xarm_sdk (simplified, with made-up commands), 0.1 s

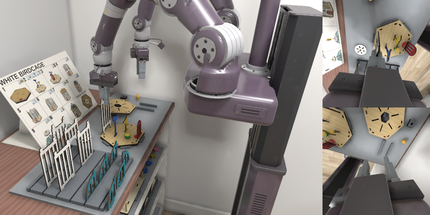R 398 -218 209, 1 0 -100, 50 -87 0, 40. L 471 -5 158, 0 0 -100, -100 0 0, 3. Base. Camera 29 847 625, 22 -86 -46, -96 -27 4
right.set_servo_cartesian([397.7, -217.6, 209.2, 179.8, -0.3, 29.8])
right.set_gripper_position(362)
left.set_servo_cartesian([471.3, -5.2, 157.6, 179.8, 0.2, -90.1])
left.set_gripper_position(29)
base.move(0.0, 0.0, 0.0)

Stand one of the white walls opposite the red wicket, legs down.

right.set_servo_cartesian([397.6, -217.7, 209.2, 179.8, -0.3, 29.8])
left.set_servo_cartesian([469.7, -4.4, 152.7, 179.8, 0.3, -90.1])
left.set_gripper_position(0)
base.move(0.1, 0.0, 0.0)
